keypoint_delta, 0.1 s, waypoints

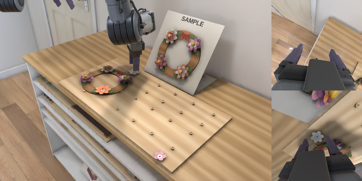R -6 557 1024, 0 100 0, 25 0 -97, 62. L -410 390 1436, 22 89 39, 87 0 -49, 94. Base. Camera 612, 0 57 82, 100 0 0

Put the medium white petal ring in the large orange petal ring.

R498502499500500502500500502 L500501500 B501500500
